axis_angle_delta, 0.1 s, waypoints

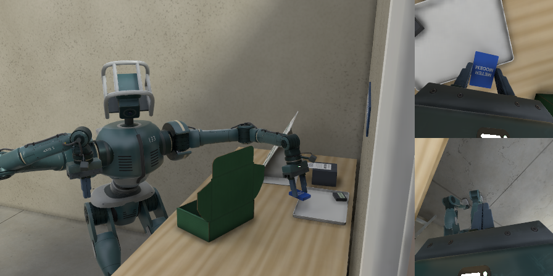R 301 -271 170, 1 0 -100, 0 -100 0, 0. L 523 527 72, 29 4 -96, 14 -99 -1, 50. Base. Camera 1664 -602 768, -82 50 -28, 52 85 -1

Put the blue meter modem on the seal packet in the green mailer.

right position: 0.0 -0.1 0.0; gripper: 0.5
left position: -6.7 -5.3 2.0; rotation: -0.14 -0.98 0.13 1.4; gripper: 4.8
base: 0.0 0.0 0.0
